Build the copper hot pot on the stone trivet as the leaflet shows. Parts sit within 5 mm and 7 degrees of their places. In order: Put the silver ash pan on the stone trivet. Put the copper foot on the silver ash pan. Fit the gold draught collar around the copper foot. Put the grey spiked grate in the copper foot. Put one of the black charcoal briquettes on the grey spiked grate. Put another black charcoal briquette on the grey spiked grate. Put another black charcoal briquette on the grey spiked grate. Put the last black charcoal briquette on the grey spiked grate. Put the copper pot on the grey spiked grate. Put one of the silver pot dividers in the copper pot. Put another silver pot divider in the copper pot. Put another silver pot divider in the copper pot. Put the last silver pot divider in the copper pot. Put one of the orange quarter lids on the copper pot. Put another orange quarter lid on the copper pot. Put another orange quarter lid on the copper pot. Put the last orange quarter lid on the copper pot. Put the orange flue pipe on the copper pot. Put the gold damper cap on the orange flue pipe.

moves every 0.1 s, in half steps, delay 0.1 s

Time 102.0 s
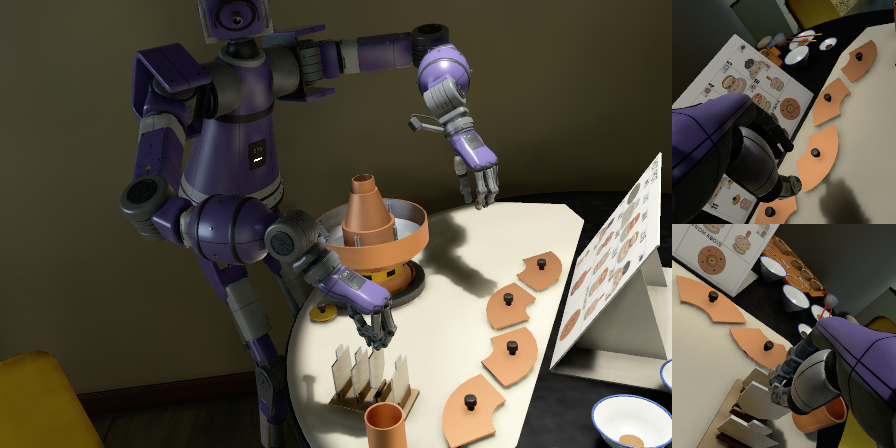C524 R498644461505600497589494455000t515539624i524552626m507553625r490540561e406593503 L558627543500600500455500589029t515475624i524431625m506431625r490460566e554561638

R493406536r500500497
R490408552e468464488
R491418565i498495498m499495498r500501497
R491436581
R490446593
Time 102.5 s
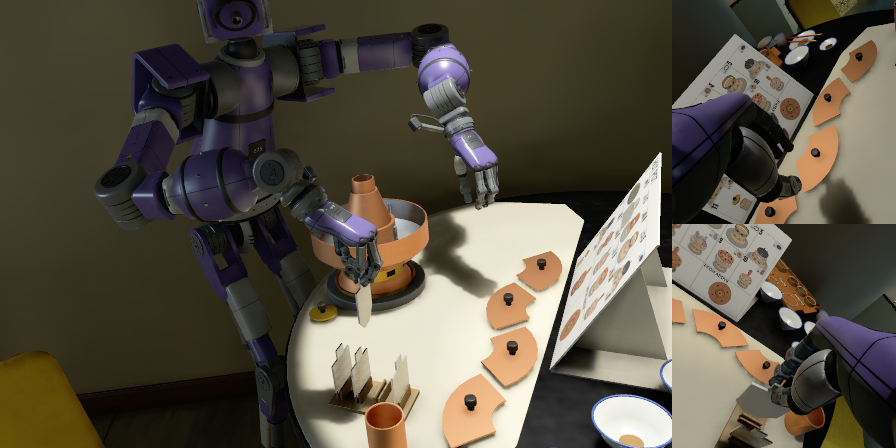C524 R496622474506600497589493455000t515539624i524552626m506553625r490541558e399586500 L558627543500600500455500589029t515475624i524431625m506431625r490460566e554561638

R492452596r500501499
R494452600
R496452599
R500450598
R503450599e537486493
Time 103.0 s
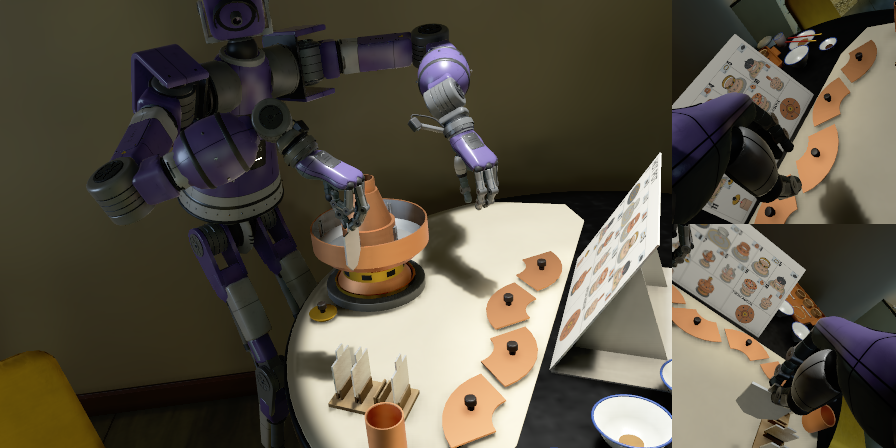C524 R494607503506600497589493455000t515539624i523552626m506553625r490542556e399583499 L558627543500600500455500589029t515475624i524431625m506431625r490460566e554561638

R507452597e551484492
R509450601e566484495
R512452599e579482497
R514450598
R516450599e595460506
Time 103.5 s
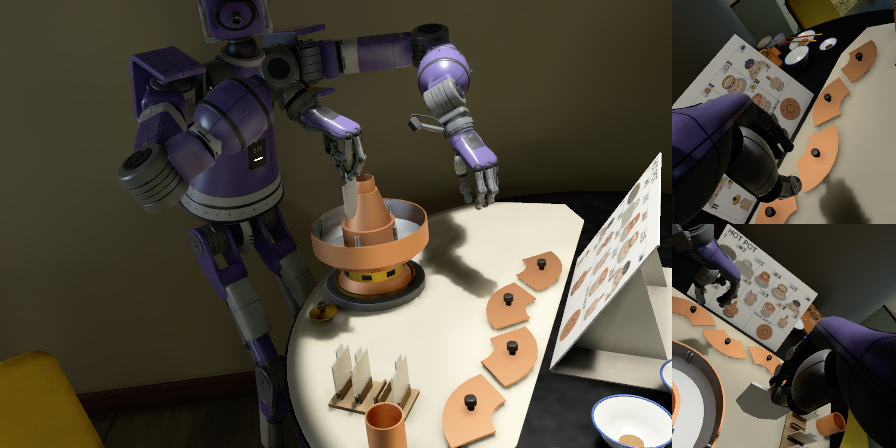C524 R496594530506600497589494455000t515539624i523552626m506553625r490542556e418578499 L558627543500600500455500589029t515475624i524431625m506431625r490460566e554562638

R520450597e589428507
R521454598e585404512
R524468596503498501500e578400525
R529480601e580404540
R532494601e577406551
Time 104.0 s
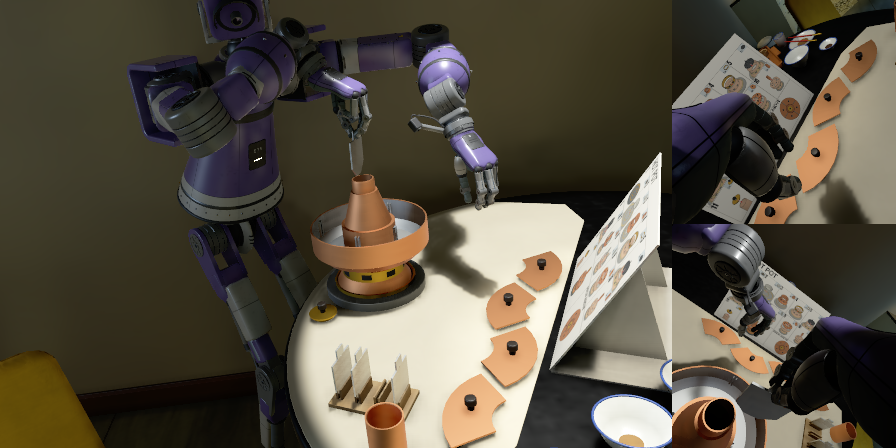C524 R502584554505600497589494456000t515539624i523552626m506553625r490542556e437559502 L558627543500600500455500589029t515475624i524431625m506431625r490460566e554561638

R534508598500500500500e573412560
R530532582e565448558
R523558561e554498543
R518584545e549532534
R515598531
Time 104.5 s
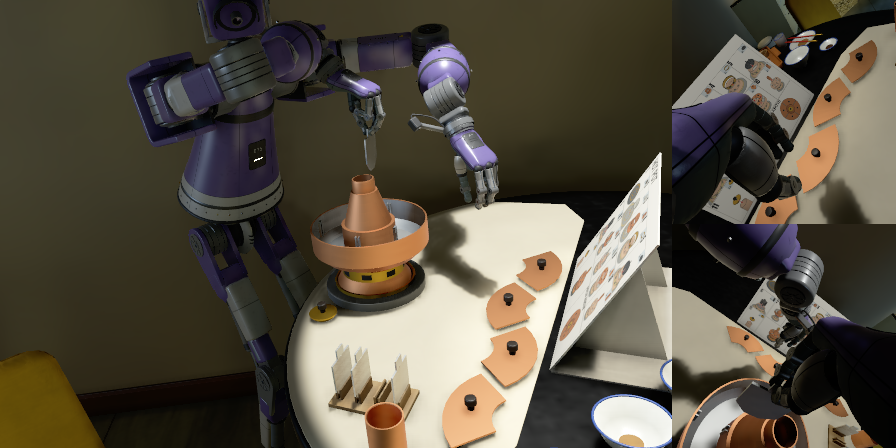C524 R510596577505600497589494455000t515539624i523552626m506553625r490542556e459545519 L558627543500600500455500589029t515475624i524431625m506431625r490460566e554561638

R511600524
R506594519
R504570511
R502546503e506540506
R500522500
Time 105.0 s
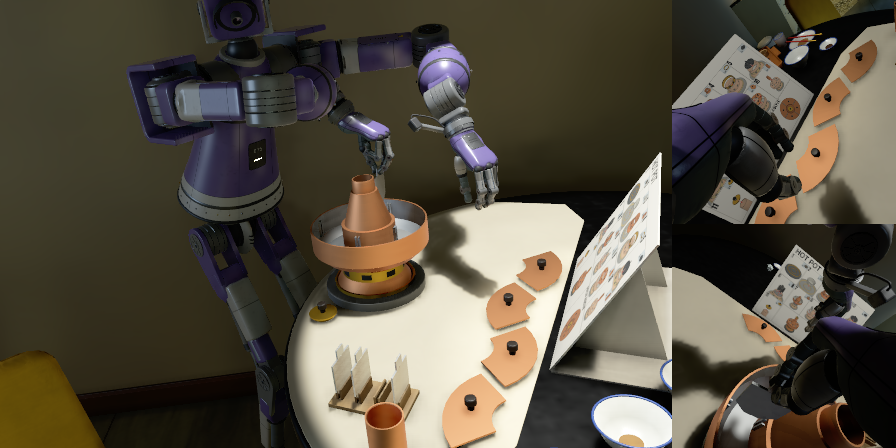C524 R512618582505600497589494455000t515539624i523552626m506553625r490542556e465559522 L558627543500600500455500589029t515475624i524431625m506431625r490460566e554561638

hold
hold
R500500500
hold
hold
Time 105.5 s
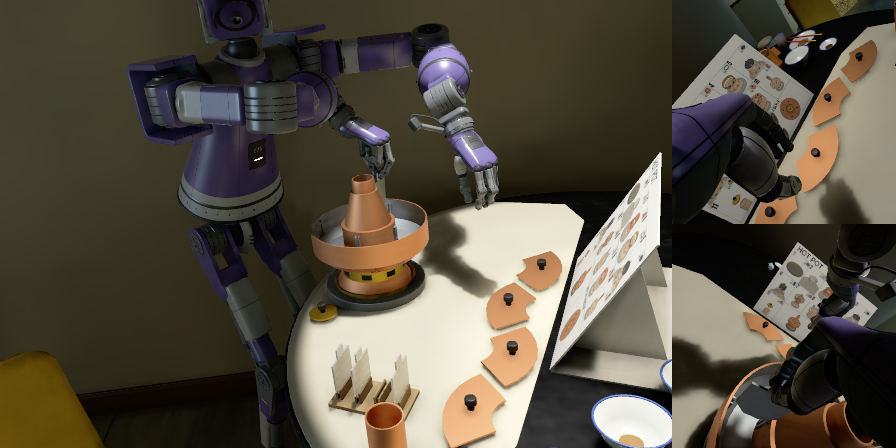C524 R512619581505600497589494456000t515539624i523552626m506553625r490542556e465560522 L558627543500600500455500589029t515475624i524431625m506431625r490460566e554561638

hold
hold
R502500499
hold
R500500500
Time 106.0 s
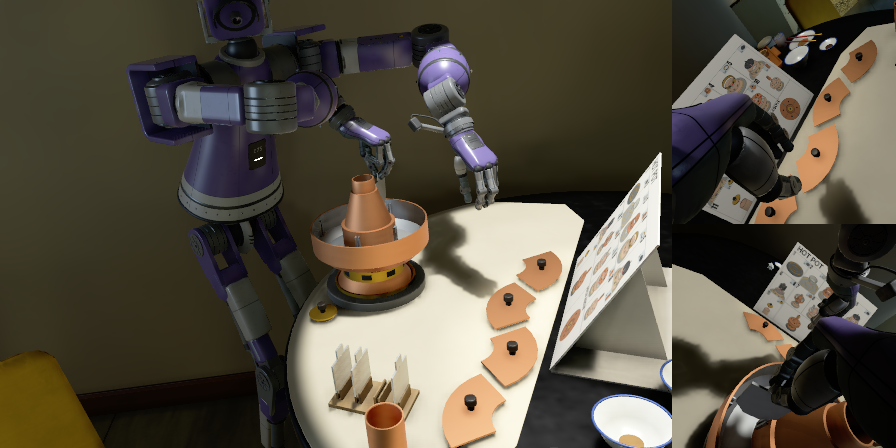C524 R512619581505600497589494456000t515539624i523552626m506553625r490542556e465560522 L558627543500600500455500589029t515475624i524431625m506431625r490460566e554561638

hold
hold
R501500502502504499500
R503502501501506497500
R502502499501506497500
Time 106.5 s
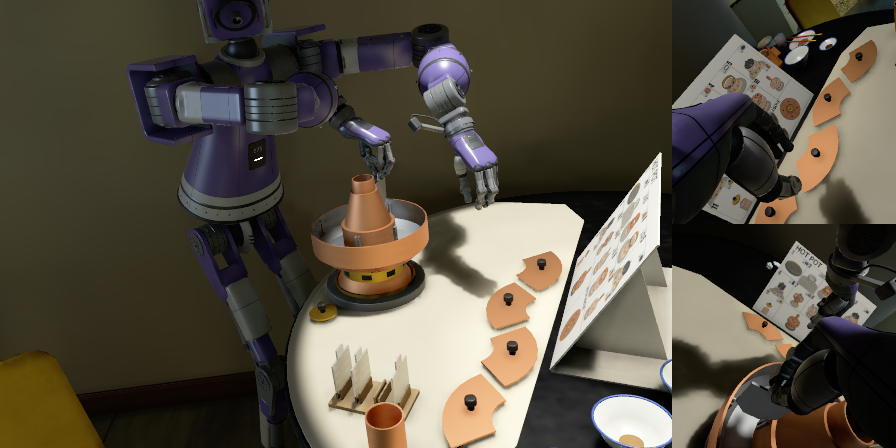C524 R513619581506600498588493453000t515539624i523552626m506553625r490542556e465561523 L558627543500600500455500589029t515475624i524431625m506431625r490460566e554561638

R502500499501506497500
R503500501501506497500
R501508502499504498500
R500518500
R500526500
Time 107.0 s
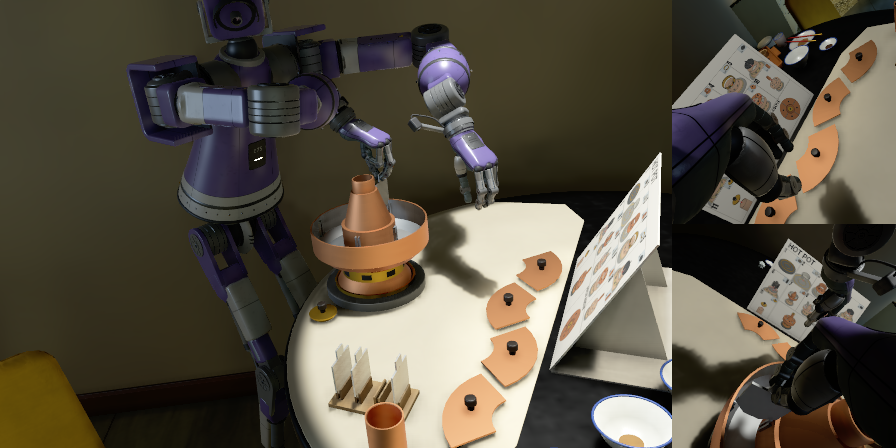C524 R513621582508600498586492450000t515539624i523552626m506553625r490542556e466563524 L558627543500600500455500589029t515475624i524431625m506431625r490460566e554561638

R500532500
R500536500
R500536500e502516503
R500530500e502512503
R500524500e501512502
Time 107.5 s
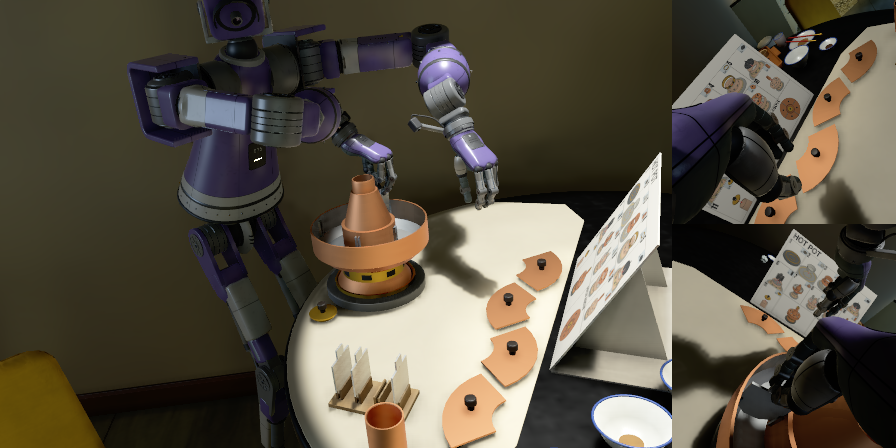C524 R513629582508600497586492450000t515539624i523552626m506553625r490542556e466567524 L558627543500600500455500589029t515475624i524431625m506431625r490460566e554561638

R500518500t501505499i500497499m500498499e498514501
R500510500t501500500i500499500m500499500e496518497
Rt500499500i500501500m500501500e496516497
Rt500499500i500502500m500502500
Rt500498500i500503500m500503500
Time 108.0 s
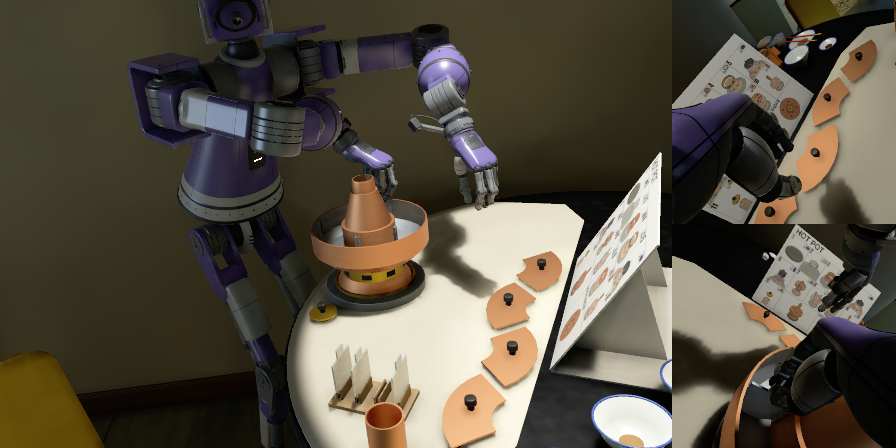C524 R513632582508600498586492450002t515537625i524553626m506554625r490542556e466571524 L558627543500600500455500589029t515475624i524431625m506431625r490460566e554562639

Rt500498500i500503500m500503500
Rt500495500i500508500m500506500r500499504
Rt500497500r500499505
R500492500r500499506
R499474498r500499506
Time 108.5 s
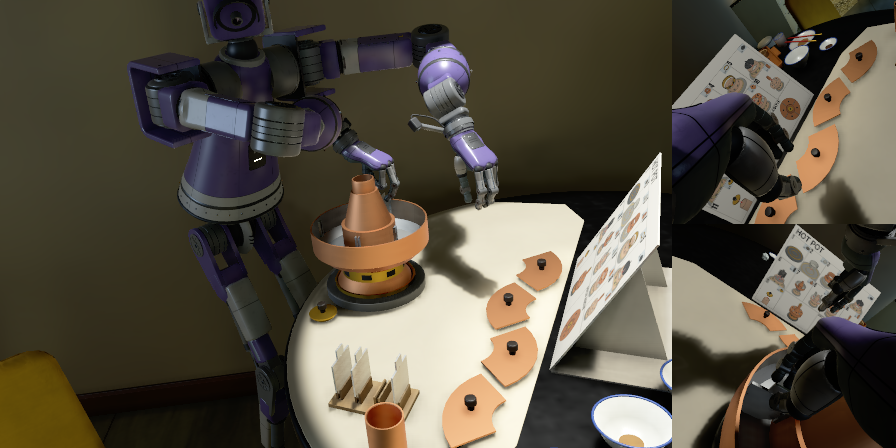C524 R513632582508600498586492450013t515533624i524561626m506561625r490541561e466571524 L558627543500600500455500589029t515475624i524431625m506431625r490460566e554562639

R496450493
R488422484e486452478
R483408473r500500501e476440470
R477404463r500500501e463440459
R470418450e448452453
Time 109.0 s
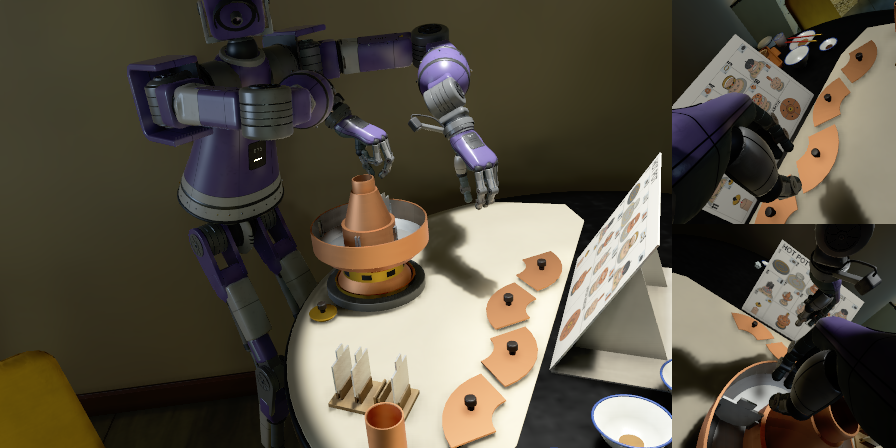C524 R509611576508600498586492450014t515533625i524562626m506561625r490540565e461559518 L558627543500600500455500589029t515475624i524431625m506431625r490460566e554562638

R463442438e434464448
R459470427e419482442
R455488413501498502500e395496435
R455504404e379512440
R456520401498498501500e373530450
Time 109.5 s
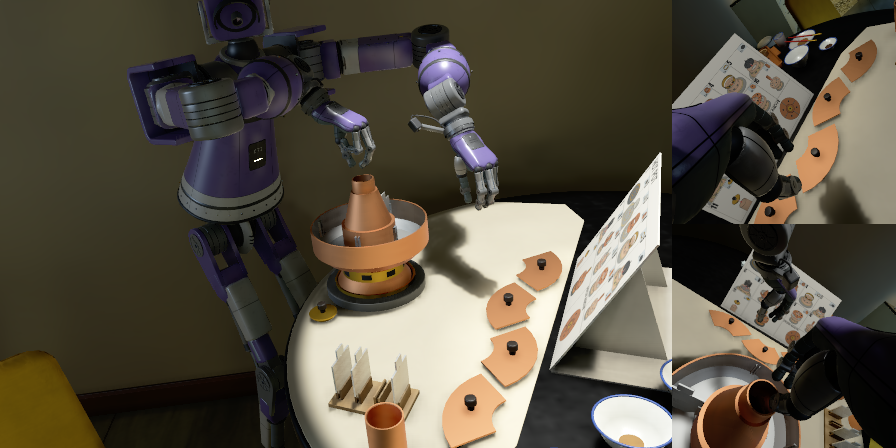C524 R499603557508600498587492451014t515533625i524562626m506561625r490540566e442554505 L558627543500600500455500589029t515475624i524431625m506431625r490460566e554562639

R461534407498498501500
R466546407
R470548409500498500500
R470552407
R474552405498498501500e407516506
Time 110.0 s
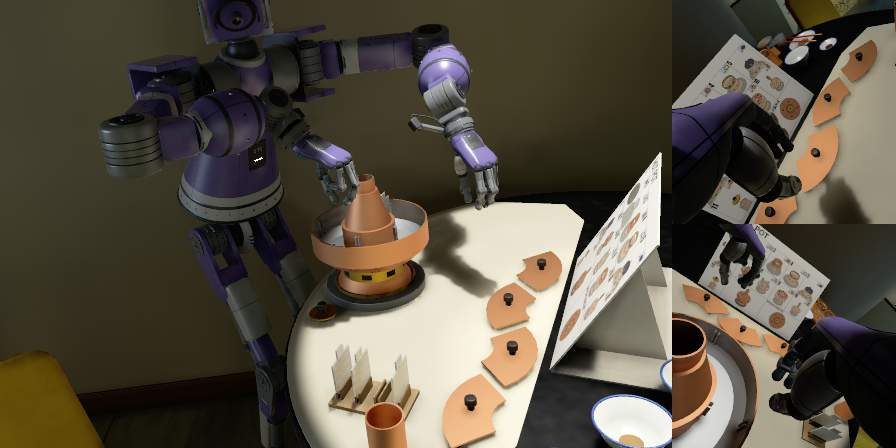C524 R489615528507600498588493453014t515533625i524562626m506561625r490540566e402564496 L558627543500600500455500589029t515475624i524431625m506431625r490460566e554562639

R477552405e424510511
R482548407500498500500e438508512
R484550406
R486552402
R489552403498500501500
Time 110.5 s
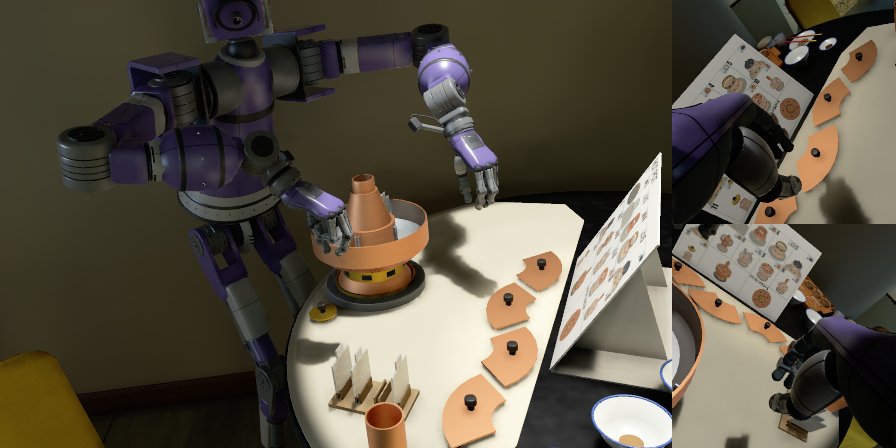C524 R484628505506600498589493454014t515533625i524562626m506561625r490540566e388567498 L558627543500600500455500589029t515475624i524431625m506431625r490460566e554561639

R492550404498498501500
R494548404500498500500
R499548404
R501546408e528504493
R501540421498500501500
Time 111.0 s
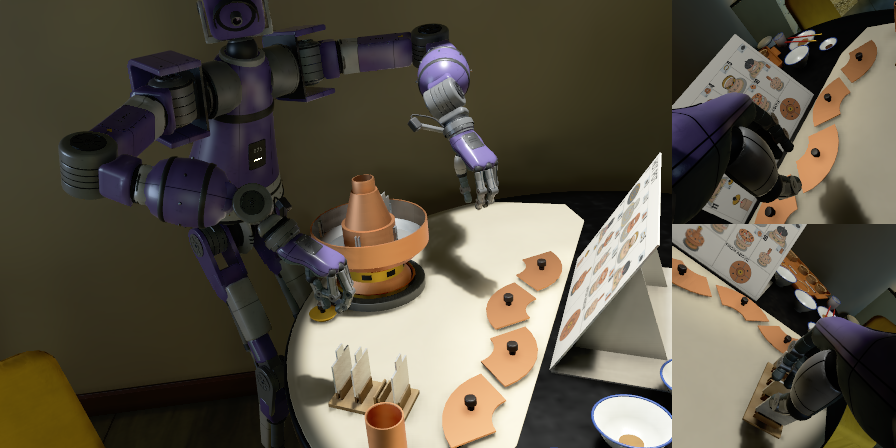C524 R482643476506600498589494455014t515533625i524562626m506561625r490540566e389569498 L558627543500600500455500589029t515475624i524431625m506431625r490460566e554561638

R502526446
R501514469
R502504487
hold
hold
